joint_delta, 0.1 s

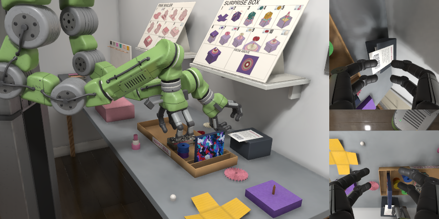R joints -3 -30 90 59 123 148 4, 474 -162 165, 12 6 -99, -50 86 -1, 61, tips 19 -38 139, 18 39 138, -18 38 138, -18 -38 139. L joints -27 12 39 56 -6 -87 -111, 692 23 131, 69 20 -70, 67 19 72, 26, tips 19 21 130, 18 -21 130, -18 -21 131, -18 21 130. Torso joints 706. Base. Camera 455 -991 533, -2 94 -33, 100 2 1

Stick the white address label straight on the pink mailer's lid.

R500500500500500500500499t500500500i500501500m500500500r500500500 L502503474486479541503501t500500500i500500500m500500500r500500500 B500500500
